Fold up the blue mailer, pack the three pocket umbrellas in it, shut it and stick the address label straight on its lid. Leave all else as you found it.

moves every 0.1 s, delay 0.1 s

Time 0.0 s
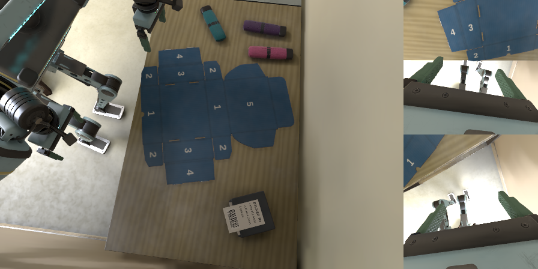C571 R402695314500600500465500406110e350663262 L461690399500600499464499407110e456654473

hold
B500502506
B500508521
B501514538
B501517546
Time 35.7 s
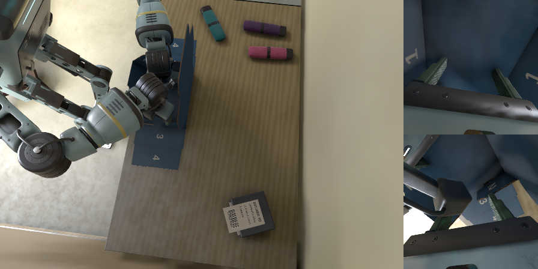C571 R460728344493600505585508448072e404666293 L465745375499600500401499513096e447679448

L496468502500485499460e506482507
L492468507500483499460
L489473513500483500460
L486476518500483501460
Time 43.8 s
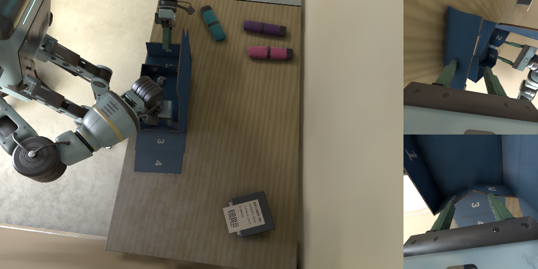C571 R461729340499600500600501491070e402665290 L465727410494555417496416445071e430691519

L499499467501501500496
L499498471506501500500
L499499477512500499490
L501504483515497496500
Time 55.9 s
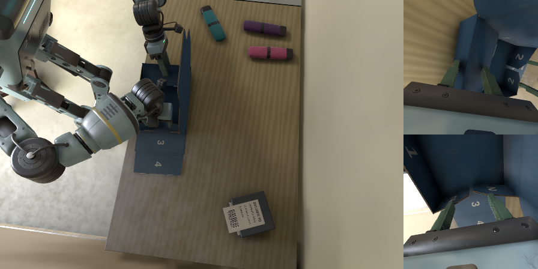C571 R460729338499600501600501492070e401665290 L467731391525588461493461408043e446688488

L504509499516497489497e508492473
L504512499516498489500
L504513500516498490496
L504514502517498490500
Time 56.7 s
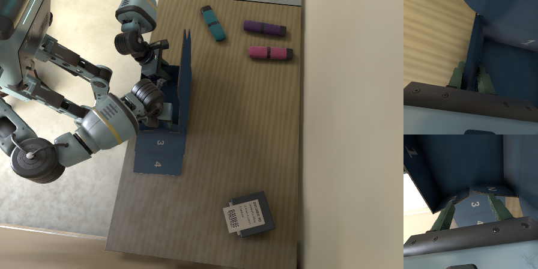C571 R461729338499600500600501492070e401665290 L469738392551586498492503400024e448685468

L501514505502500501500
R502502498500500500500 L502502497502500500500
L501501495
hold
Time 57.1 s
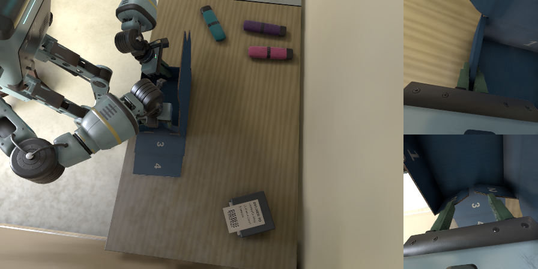C571 R461729337500600500600500491071e401665289 L469738392551586496492500400008e448686469

hold
hold
hold
L499508505502499501500
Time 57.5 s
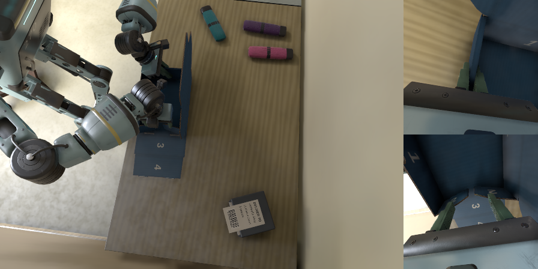C571 R461729337499600500600501491070e401665289 L469738392551586496492501400008e448686469

L498514509501499502500
L498519510
L499523509
L499527508
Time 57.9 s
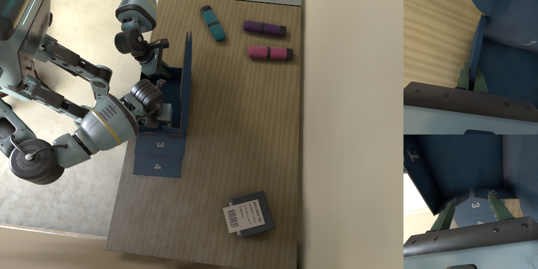C571 R460728337500600500600500491070e401665289 L469738392551586496492500400008e448687470

L499531508
L499533508
R502501500 L502502500500500500500
hold
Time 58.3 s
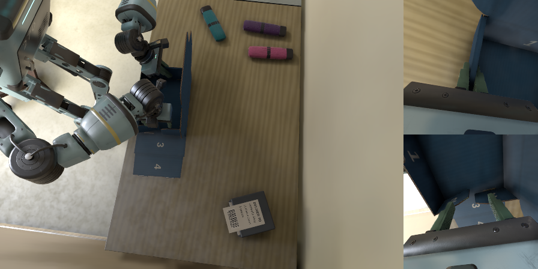C571 R460728337499600500600501492070e401665289 L468738393551586496492500400008e448687470

hold
R501501500500500499500
hold
hold
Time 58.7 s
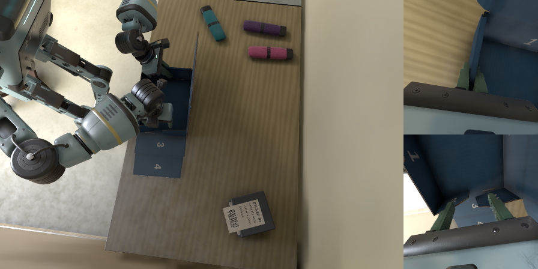C571 R461728337499600500600501491070e401665289 L469738392551586496492500400008e448687470

R501497499
R501491497
R500491493500501500500
R499497490500503501500
R499505491500503502500
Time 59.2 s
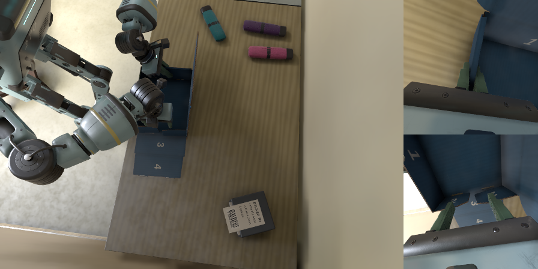C571 R461726335499600500600501490070e400664288 L469738392551586496492500400008e448687470

R500511496 L500502500500500500510
R500513499 L503505500500501501504
R500513500 L506509500500502501500
R500514500 L506511499501502501500
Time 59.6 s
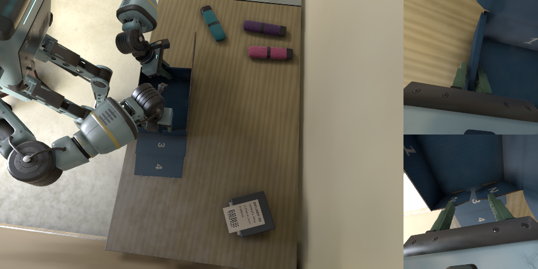C571 R461728334498600500599502488070e400665288 L470740392550586495491499400012e448688471

L504512500
L502511500500501500500
L502510500500500500494
L502511501
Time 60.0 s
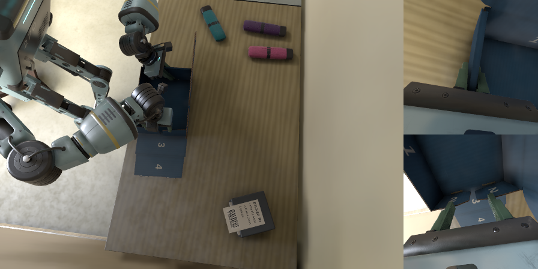C571 R461728334499600500599501488069e400665288 L470742392549587494489500401010e447689470

L502512500
L502513500e499501502
L502515500
L502517500
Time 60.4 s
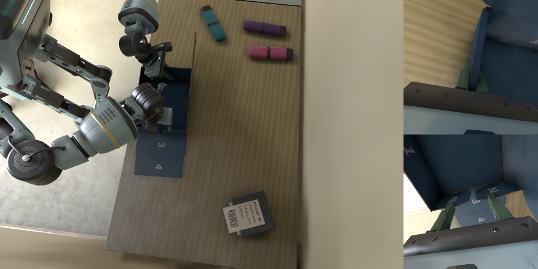C571 R461728334499600500599501488070e400665288 L470742392550587496491500400009e447688470

L502519500
L502521500
L502522500500502500504
L502523500
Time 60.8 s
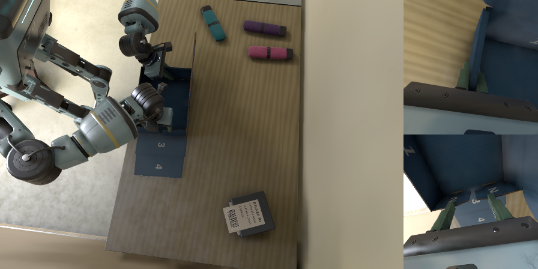C571 R461728334499600500599501488070e400665289 L470742392550587496491500400009e447689470

L502521501
hold
hold
hold
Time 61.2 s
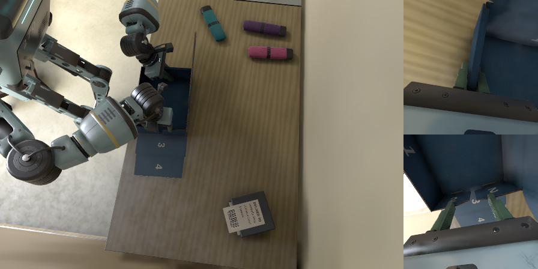C571 R461728334499600500599501488069e400665288 L470744392547588495490499401013e447689470

R499514498500498501493 L501511501500499496500
R499514498500496501500 L498504501500497496500
L498503501
L498502500500500496494
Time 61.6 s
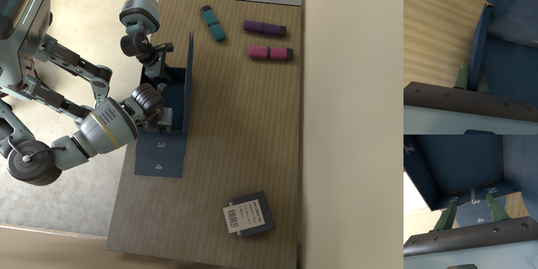C571 R461729334499600500600501491061e399665288 L470743392547588496493499400013e447689470

R499511499500499501500
hold
hold
R499510500
R499507503
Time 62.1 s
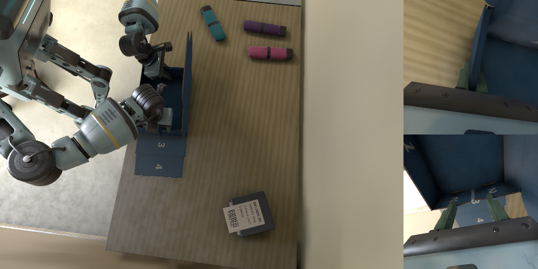C571 R461729334499600500600501492061e399665288 L469743392547588496493499400009e447689470

R499503506
R499495506
R500487502501501501460
R501487492500508500460 L502504499500503497500
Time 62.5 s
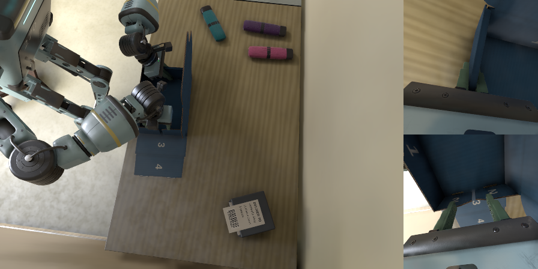C571 R460726335498600500600502491061e400664289 L469743392548588496492499400009e447689470

R501494483500516500460 L505504498500505497500
R501498480500519500460e492496492 L505504500501504497500
R501498480500519500468e492494492
R501498480500519500500
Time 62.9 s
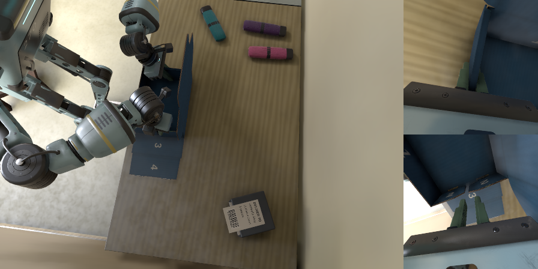C571 R461724327498600501594502466003e397662285 L470743391547588494487500401009e447689471

R500498480500520499500 L503504502500500497500
R499500480499520499500
R498501481499519500500
R497503481500519500500
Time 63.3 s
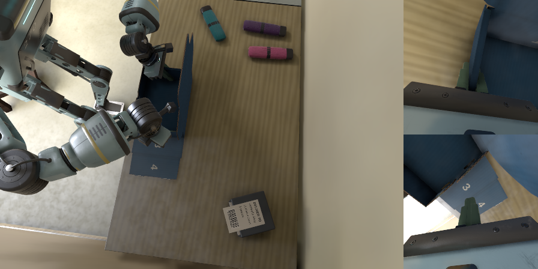C571 R460723319499600500580501440000e393662282 L470743392547588494488500401009e447689471

R497504480500519500500
R496505480500519500500
R496505481500519500500
R496504481500520500500
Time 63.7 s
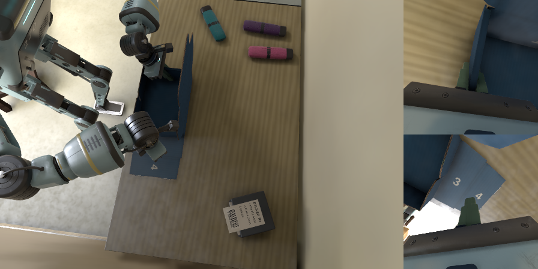C571 R458725310499600501559501419000e388663279 L470743392547588494488500401009e447689471

R497504480499520500500
R497504481499519500500e490498494
R496504481500519499500e491497494
R496504481500519499500
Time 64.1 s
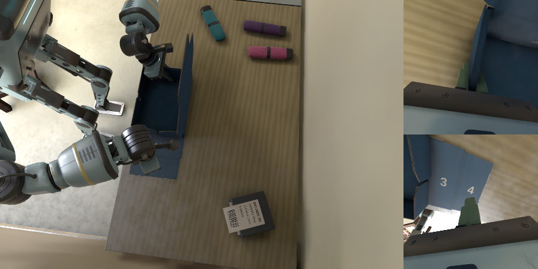C571 R456726302500600501533501406000e384663276 L470743392547588494488500401009e447689471

R496506482500519500500
R498510484499519500500
R499513486499519500500
R499516488500519500500
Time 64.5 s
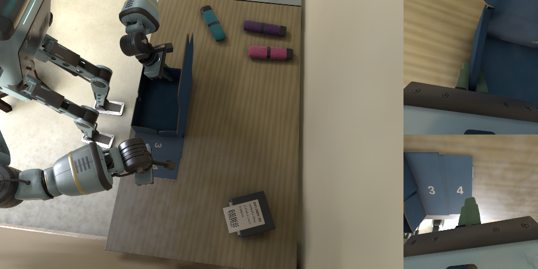C571 R455730295500600500504500400000e381665275 L470743392547588494488500401009e447689471

R499516490500518500500
R499510494500511500500
hold
hold
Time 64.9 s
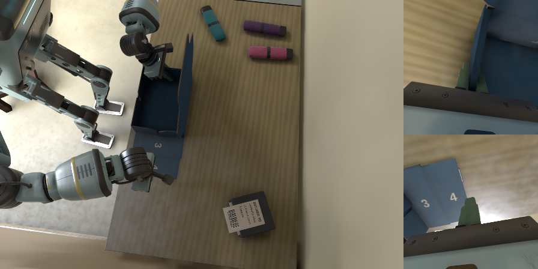C571 R454734292500600500487500401000e380666275 L470743392547588494488500401009e447689471

R501501500500500500500
R501504500
R499518499
R497532497499500500500
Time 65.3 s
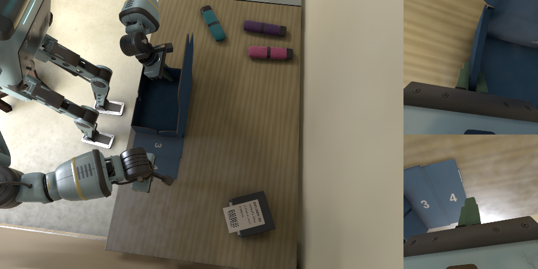C571 R454737291500600500487500401000e380668275 L470743392547588494488500401009e447689471

R498530498e501508502
R500517501
R502507504
R501505506
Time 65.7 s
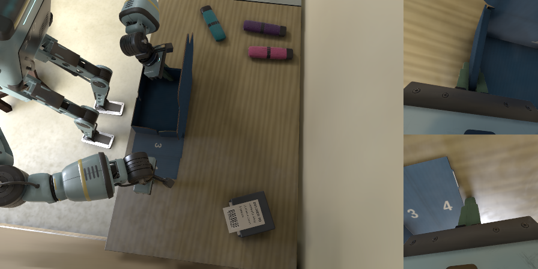C571 R454746291501600499486499401000e381670276 L470743392547588494488500401009e447689471

R502503508
R502502511502500500500
R502500510509500499500
R501497508517500498500 L503504501
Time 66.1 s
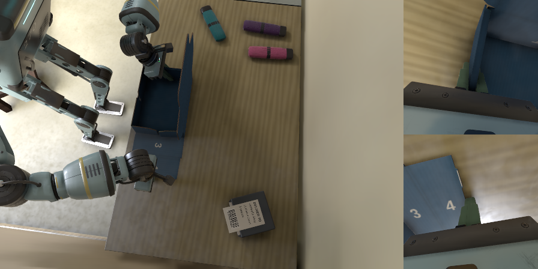C571 R454746293501600504486504401000e381671276 L470743392547588494488500401009e447689471

R501494508520500498500
R501493508521499498500
R502493509521499497500
R502493510521500497500
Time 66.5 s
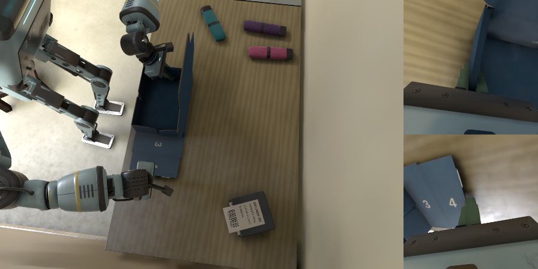C571 R454743294505595531487532406000e377673274 L470743392547588494487500401009e447689471

R502492512521500498500
R502491514522499498500
R503490521522499497500
R504489528521499497522e501508503
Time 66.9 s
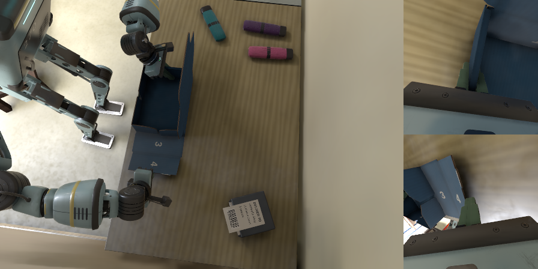C571 R455739298508581558489559420000e376677275 L471743392547588494487500401009e447689471

R504483527520500498500e501505502
R503479523520500498540
R503491521518500498540
R503506519515500498531
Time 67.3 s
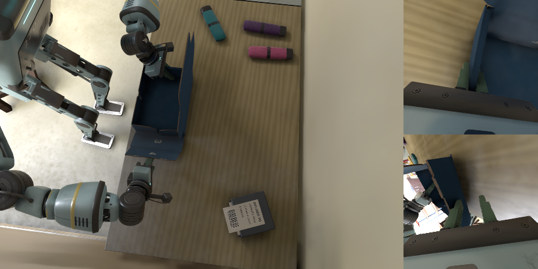C571 R456732308511562578492579439049e376680276 L471743393547588494487500401009e447689471

R502508510509500499500
hold
R500500501501500500500
hold
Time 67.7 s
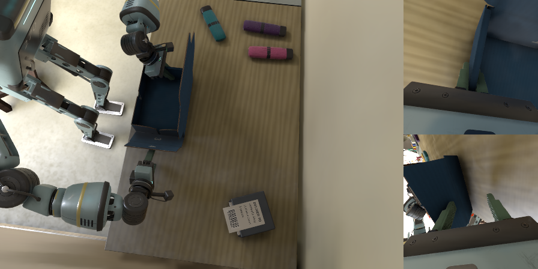C571 R456734311512555583493584446066e377683277 L471743393547588494487500401009e447689471

hold
R503497515
R505493530500500500497
R505492537
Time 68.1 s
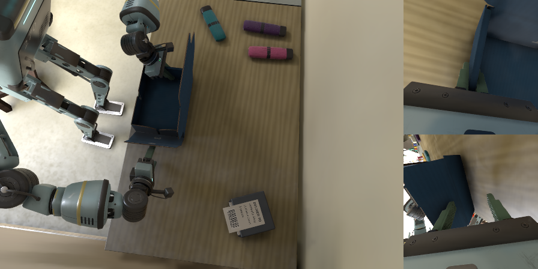C571 R457732317512554583493584446063e377683277 L471743392547588494487500401009e447689471

R505493535499500500500e503496500
R505494533496500500500
R505494530492500501503
R504495524490500501500
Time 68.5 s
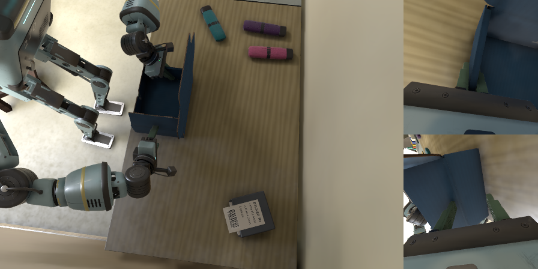C571 R459730330511560579492580441065e378681277 L471743392547588493487500401009e447689472

R503497521490500500496
R503502516488502499500
R503504508487505497494
R504504503486506495500
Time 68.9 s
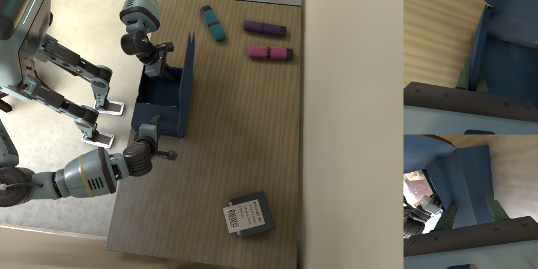C571 R460729337515572568491569428055e379677277 L471743392548588494487500401009e447689471

R504505500484507494495
R504505499482507493500e501485497
R504505498482506493496
R504506498483505494500
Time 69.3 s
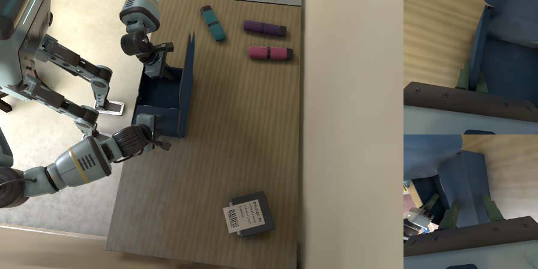C571 R461730337528584546489550414046e379671275 L471743392548588494487500401009e447688471

R504507498482505493497
R504507498482504493500
R503508498482503493497
R503511497481503493500
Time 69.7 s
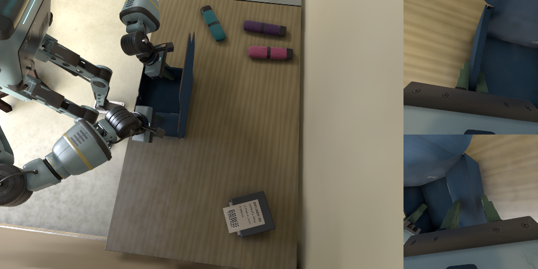C571 R463732337539589521488528405040e383669277 L471743392548588494487500401009e447689471

R503514496481502493496
R503515495481502493500
R502516494482501494493e514506510
R501516494485501497500e514506511
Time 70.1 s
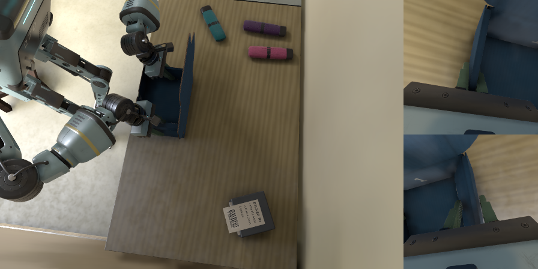C571 R464737336549587496487503401030e388672280 L471743392548588494487500401009e447689471

R501516495489500500495e511505509
R500514496
R499516494498501501490
R499517493499502502490
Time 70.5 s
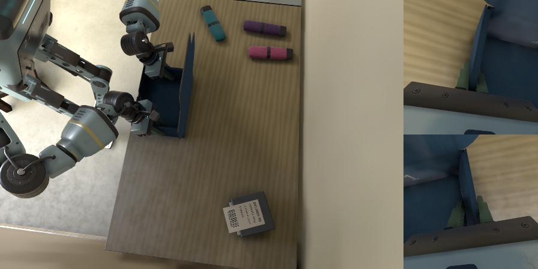C571 R464739335551586492488498401021e389672281 L471743392548588494487500401009e447689471

R499517493498502502490
R499517493499501502490
R499516494499501502500
R500514496499501502497
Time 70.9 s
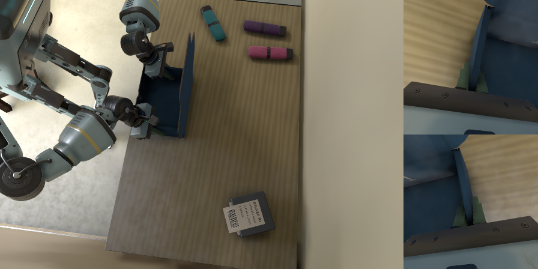C571 R463742334551586494487501401010e387673280 L471743392548588494487500401009e447689471

R500510497
R500513497
R500516496
R500519496
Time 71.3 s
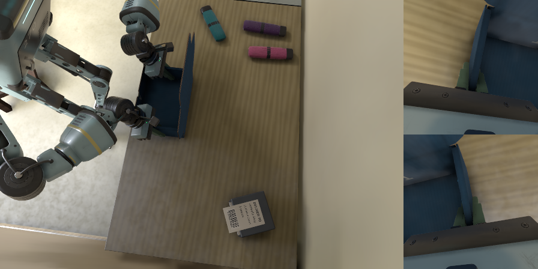C571 R463742334551586494487500401009e387674280 L471743392548588494487500401009e447689471

R500521496
R500522496
R500524496500501501504
hold
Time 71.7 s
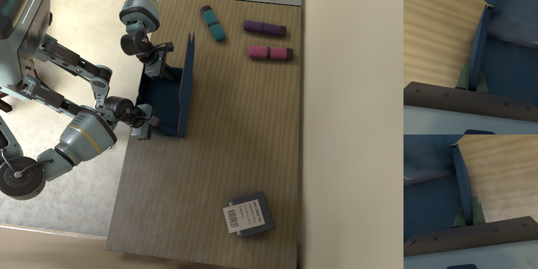C571 R463743334550586494487500401013e388674281 L471743392548588494487500401009e447689471

R500521496
R501520496
hold
hold
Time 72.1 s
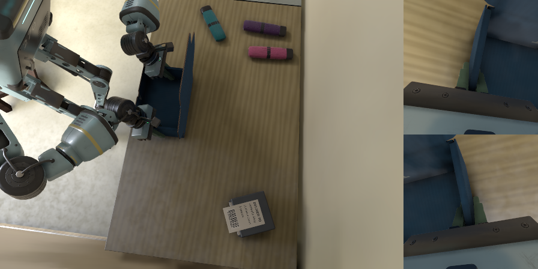C571 R463743334548587494487501401013e388674281 L471743392548588494487500401009e447689471

R502511498
R503504500499500498494
R503502501499500497500
R505502501 L503504498
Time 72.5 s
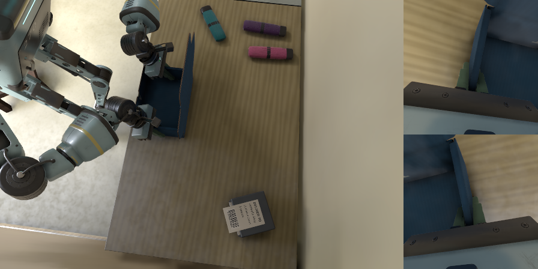C571 R463743334547588494487500401009e388674281 L471743392548588494487500401009e447689471

R517501503 L514504500
R530501505e518501513 L527504502e502494503
R535502507e522500517 L534504504
R535502507 L534504504
